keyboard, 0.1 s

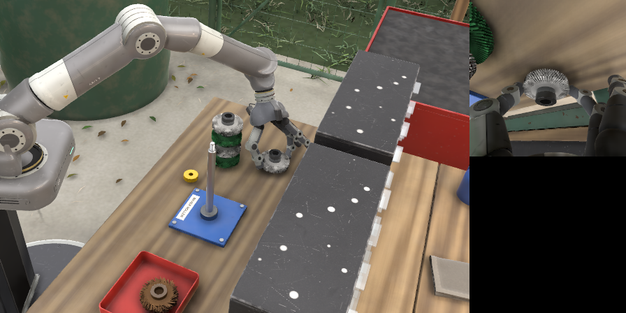R 188 978 1189, 24 89 -39, 85 0 52, 82, tips 0 -57 176, 30 114 165, 0 48 178, -30 113 167. Camera 1012, 4 64 77, 100 -7 0

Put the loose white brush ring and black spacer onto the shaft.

> a2 r13 s2 x15 index 0 -3 1 ring 0 -1 1
